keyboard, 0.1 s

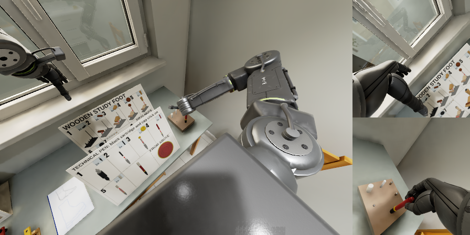R 65 569 428, -1 100 0, 35 0 94, 1, tips 12 33 104, 21 49 106, 5 43 104, -9 36 47, -18 35 43. L -362 263 296, 0 100 0, 59 0 -81, 81, tips 13 10 103, 18 -89 104, 3 -90 105, -11 -90 102, -24 -88 86. Base. Head -36 55. Camera 705, 0 82 57, 100 0 0

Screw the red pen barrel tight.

R> f1 e1 x1
